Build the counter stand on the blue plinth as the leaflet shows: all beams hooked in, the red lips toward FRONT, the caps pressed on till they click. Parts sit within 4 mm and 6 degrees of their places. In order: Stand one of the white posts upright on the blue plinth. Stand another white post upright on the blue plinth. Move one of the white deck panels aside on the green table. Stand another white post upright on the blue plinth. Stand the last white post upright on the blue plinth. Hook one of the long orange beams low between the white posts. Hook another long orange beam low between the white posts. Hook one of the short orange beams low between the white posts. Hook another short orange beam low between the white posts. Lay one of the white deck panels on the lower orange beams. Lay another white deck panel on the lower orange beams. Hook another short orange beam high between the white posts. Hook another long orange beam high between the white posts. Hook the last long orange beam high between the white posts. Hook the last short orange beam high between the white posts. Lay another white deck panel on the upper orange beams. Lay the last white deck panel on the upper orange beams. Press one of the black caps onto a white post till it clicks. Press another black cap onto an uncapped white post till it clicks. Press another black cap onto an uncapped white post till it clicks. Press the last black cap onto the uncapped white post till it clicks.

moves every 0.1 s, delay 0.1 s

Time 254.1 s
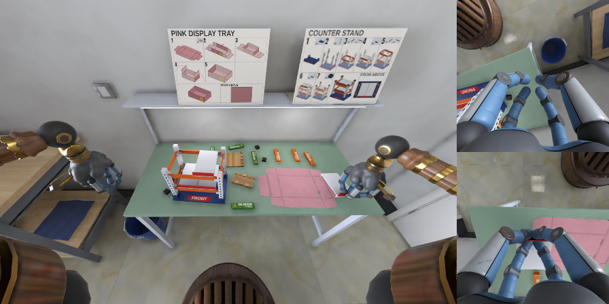C545 R635658342502600493427506568006t500487678i512499678m499513678r488501678e673581251 L371643340499600500410499457022t500521679i521500678m500480679r479500679e330553246 E500546

R438476499502501501500e498497527
R439476499502500502500e496497532
R439476499502500502500e494495538
R438477500502501501500e493494543
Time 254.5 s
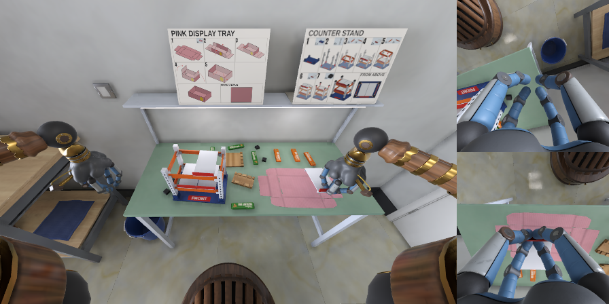C545 R609647341501600496427504569006t500487678i512499678m499513678r488501678e672579264 L371643340499600500410499457022t500521679i521500678m500480679r479500679e330553246 E500546

R438477500502501501500e490493548
R438477500502501501500t499510494i487505492r517495489e487494551
R438477499502501501500e482493555
R438477500503500501500e477488558
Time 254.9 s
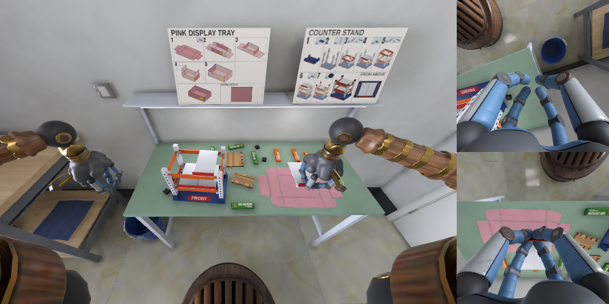C545 R581637341502600500429501570006t500487678i512499678m499513678r488501678e665575286 L371643340499600500410499457022t500521679i521500678m500480679r479500679e330552246 E500546

R439478500503500501500e472487559
R439478501502501501500e467486560
R438478501502501502500e461485559
R438479501503500502500
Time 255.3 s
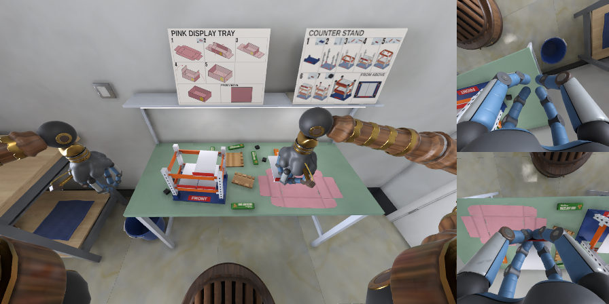C545 R554628341502600504429499571006t500487678i512499678m499513678r488501678e650567313 L371643340499600500410499457022t500521679i521500678m500480679r479500679e330553246 E500546

R438480501503500501500
R438481502502501501500
R437483502502501501500e441483547
R437485502t499510494i487506493m503483489r517494489e439481541
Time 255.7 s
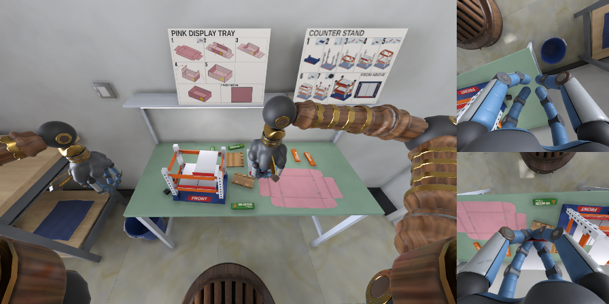C545 R527619342501600507430496572006t500487678i512499678m499513678r488501678e626560336 L371643339500600500410499457022t500521679i521500678m500480679r479500679e331552245 E500546

R438488503501500501500e438486535
R438491504501501501500e438491530
R437494505500501501500e437496526
R437497505499501501500e436497521
